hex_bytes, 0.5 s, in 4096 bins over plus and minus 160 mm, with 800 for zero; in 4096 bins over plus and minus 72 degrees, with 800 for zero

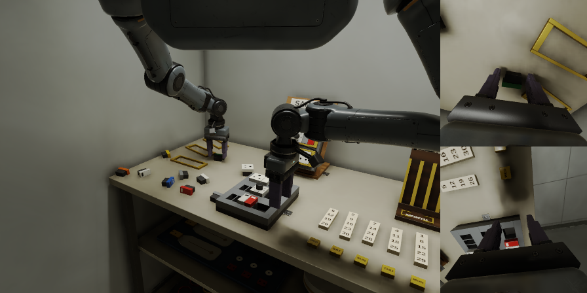R 155 393 663, 0 100 0, -58 0 -81, 55. L -14 467 1149, 2 100 4, -93 0 36, 54. Base. Camera 500, 0 35 94, 100 1 0

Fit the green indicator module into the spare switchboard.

8008008008008008006B18098098D0800804800D92800800800
